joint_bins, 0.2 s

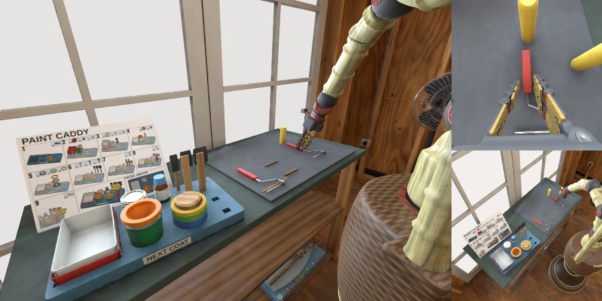R joints 16 18 54 69 37 21 116, 708 -130 883, 40 11 -91, 27 -96 0, 34. Torso joints 265. Base. Camera -153 516 1278, 89 -24 -38, -27 -96 -4

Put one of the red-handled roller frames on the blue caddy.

128 129 129 127 129 127 127 66 128 128 128 128
